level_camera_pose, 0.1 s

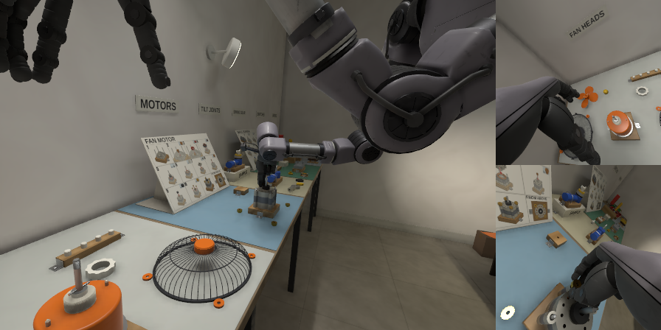R 64 253 910, -2 100 0, 12 0 99, 13, tips 14 32 125, 22 60 126, 5 60 125, -12 43 56, -28 40 51. L -145 -34 236, 0 100 0, 100 0 4, 96, tips 15 12 123, 26 -105 124, 5 -106 125, -16 -106 122, -40 -102 103. Base. Camera 360, 1 20 98, 100 -5 0
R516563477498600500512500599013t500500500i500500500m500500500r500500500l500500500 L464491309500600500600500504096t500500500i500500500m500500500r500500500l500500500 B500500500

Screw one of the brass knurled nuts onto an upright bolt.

R516563478500600500531500595014t499500500i500500499l500499501 L464492309500600500600500504096
